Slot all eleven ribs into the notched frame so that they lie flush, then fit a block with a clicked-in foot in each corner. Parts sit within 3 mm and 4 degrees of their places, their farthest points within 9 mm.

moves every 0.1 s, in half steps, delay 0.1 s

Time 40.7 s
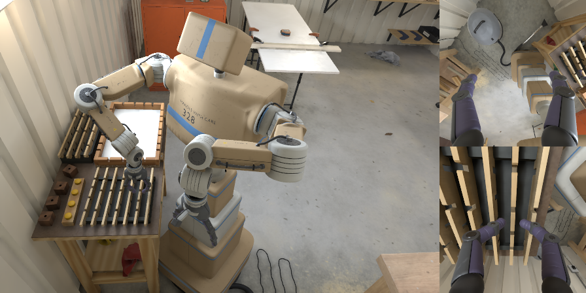C544 R431767449500600500600500506024t500479646i500520647e394664471 L496700368500600500418500558126t500575646i500426647e548623372

R502526502t500505500i500495500
R502518502t500505500i500495500
R502510502t500505500i500495500
Rt500505500i500495500
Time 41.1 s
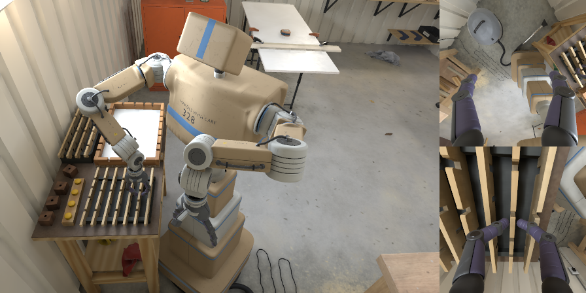C544 R431773449500600500600500507011t500486646i500514647e395668471 L496700368500600500418500558126t500575646i500426647e548623372

Rt500505500i500495500
Rt500501499i500499499
Rt500513494i500481491
R502496502t500524486i500466478
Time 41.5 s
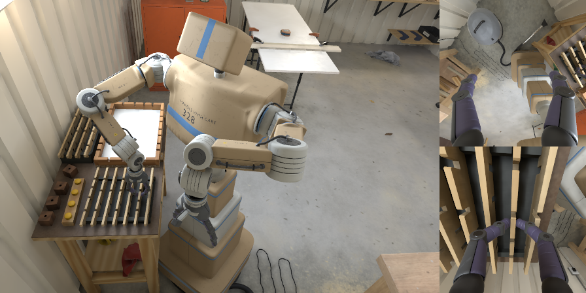C544 R431773449500600500600500507005t500490646i500511646e395668471 L496700368500600500418500558126t500575646i500426647e548623372

R502486502t500531479i500457467
R502470502t500530480
R502450502496500501500i500457468
R499432504494498501500
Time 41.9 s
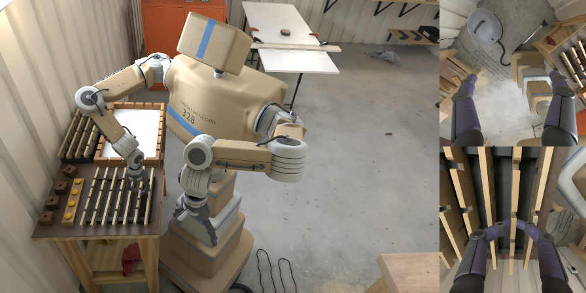C544 R431767449500600498600500507002t500492645i500510646e394665472 L496700368500600500418500558126t500575646i500426647e548623372

R491430519496490499500
R483438536496478498500
R470462563498462498500
R461484586500450498500e451482584
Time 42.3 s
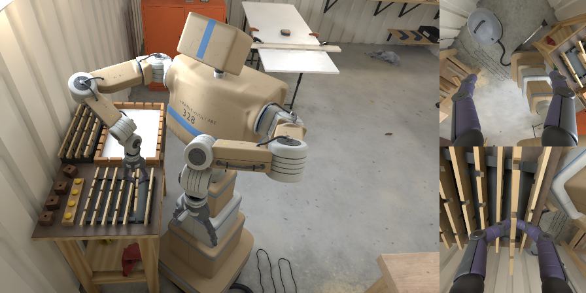C544 R429756454501600495598500518002t500492645i500510646e389657477 L496700367500600500418500558126t500575646i500426647e548623372

R455494597500442498500e452496607
R453498599502440498500e456510623
R453498599502438498500e468520639
R455496595502440500500e480514639
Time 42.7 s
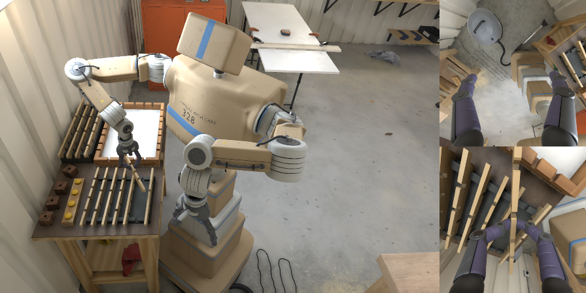C544 R419755475505600497582498557002t500492645i500510646e380656500 L496700368500600500418500558126t500575646i500426647e548623372

R455498595502440500500
R455498597502440500500
R457496597502438500500
R461496600502438500500
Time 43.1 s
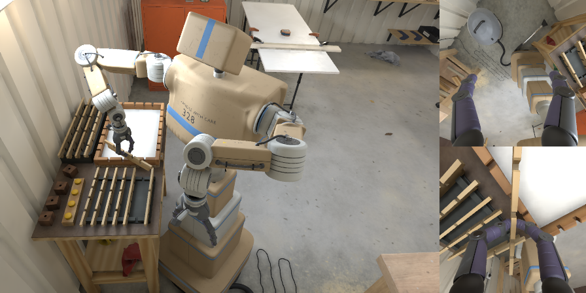C544 R409755495506600500550497587002t500492645i500510646e379658530 L496700368500600500418500558126t500575646i500426647e548623372

R469496601502438500500
R481496596502440500500
R497500586504448501500
R507502569504458501500
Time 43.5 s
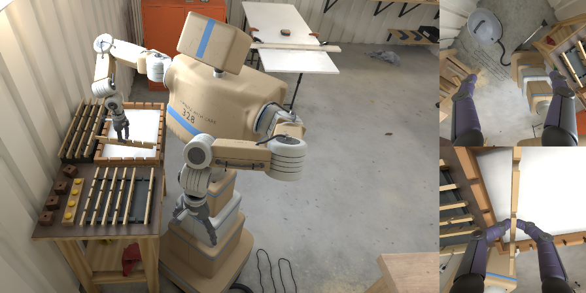C544 R404755518506600504504496600002t500492645i500510646e392658561 L496700368500600500418500558126t500575646i500426647e548623372

R507506543502474502500
R505510521500488502500
R503508508
hold
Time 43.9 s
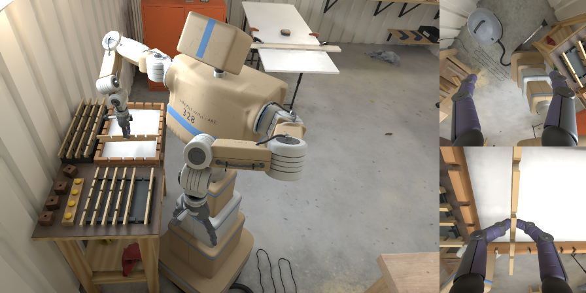C544 R404757524504600505492496600002t500492645i500510646e396658566 L496700368500600500418500558126t500575646i500426647e548623372

hold
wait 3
R504496499
hold
hold
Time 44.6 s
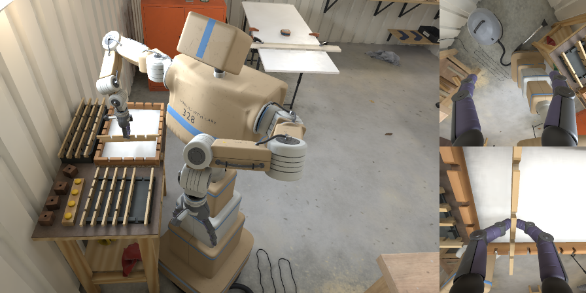C544 R404757524504600505492496600002t500492645i500510646e396658565 L496700368500600500418500558126t500575646i500426647e548623372

hold
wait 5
R504512501
R504526499502498500500
R500524500e477498473
